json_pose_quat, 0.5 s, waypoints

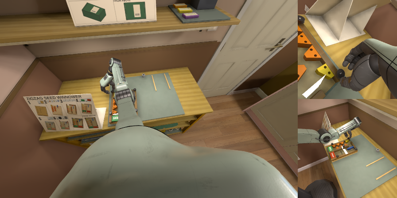R 733 112 79, 0 -1 -100, -17 99 -1, 30, tips 17 31 149, 31 79 150, 8 81 150, -13 48 80. Base. Head -20 57. Camera 96 -22 781, 52 -19 -84, -34 -94 0
{"arm": {"position": [0.733, 0.112, 0.079], "rotation": [0.001, -0.084, 0.996, -0.004], "gripper": 0.030, "thumb": [0.017, 0.031, 0.149], "index": [0.031, 0.079, 0.150], "middle": [0.008, 0.081, 0.150], "ring": [-0.013, 0.048, 0.080]}, "base": [0.000, 0.000, 0.000], "head": [-0.350, 0.990]}

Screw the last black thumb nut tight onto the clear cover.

{"arm": {"position": [0.698, 0.089, 0.078], "rotation": [-0.001, -0.084, 0.996, -0.002], "thumb": [0.021, 0.032, 0.149], "index": [0.030, 0.080, 0.150], "ring": [-0.013, 0.048, 0.079]}}
